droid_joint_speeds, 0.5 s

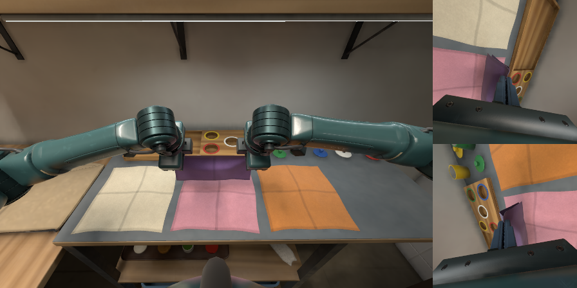R joints 86 35 -84 119 -125 92 172, 481 -95 154, 56 -1 -83, -83 -1 -56, 2. L joints 75 34 -72 120 -131 99 167, 482 103 154, 57 1 -82, 82 1 57, 2. Torso joints 400. Base. Head 0 38. Camera 115 0 481, 79 0 -61, 0 -100 0

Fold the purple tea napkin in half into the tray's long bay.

[0.00, 0.00, 0.00, 0.00, 0.00, 0.00, 0.00, 1.00, 0.00, 0.00, 0.00, 0.00, 0.00, 0.00, 0.00, 1.00, 0.000, -0.002, 0.160, 0.002, 0.00, 0.00]
